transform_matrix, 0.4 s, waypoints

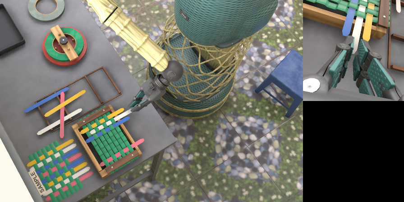R 626 208 56, 73 -6 -68, -8 -100 0, 11. Base. Camera 1064 710 1684, -29 -27 -92, -79 61 7
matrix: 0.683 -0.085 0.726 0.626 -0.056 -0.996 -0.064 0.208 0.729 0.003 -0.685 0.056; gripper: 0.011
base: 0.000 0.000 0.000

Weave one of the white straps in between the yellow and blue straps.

matrix: 0.684 -0.087 0.724 0.635 -0.056 -0.996 -0.066 0.207 0.727 0.004 -0.686 0.056; gripper: 0.000
